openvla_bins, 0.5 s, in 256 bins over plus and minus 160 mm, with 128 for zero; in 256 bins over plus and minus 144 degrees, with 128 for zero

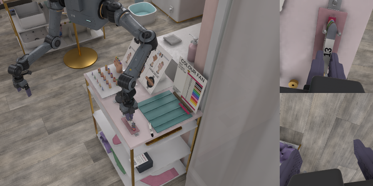R -836 -7 1971, 0 70 71, -86 -36 36, 94. L -63 144 1612, 1 70 71, -87 35 -34, 13. Base. Camera 2097, 0 -70 -71

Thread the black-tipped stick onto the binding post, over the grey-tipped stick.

128 128 128 128 128 128 255 129 126 126 128 128 128 64 128 128 128
